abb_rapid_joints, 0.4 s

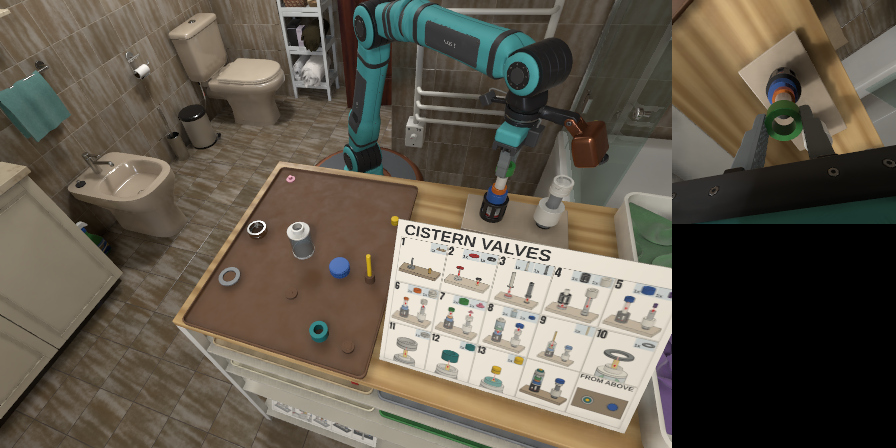R joints -18 10 77 0 93 -22, 727 219 180, 0 0 -100, -64 77 0, 35. Base. Camera 1304 -191 737, -67 2 -74, 15 98 -11
MoveAbsJ [-18.2,10.5,76.8,0.0,92.7,-21.6], vmax, fine, tool0;
g_MoveTo 34.8;
Set_base [0.0,0.0,0.0];

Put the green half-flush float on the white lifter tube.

MoveAbsJ [-18.2,10.4,77.4,0.0,92.2,-21.6], vmax, fine, tool0;
g_MoveTo 26.2;
Set_base [0.1,0.1,0.0];
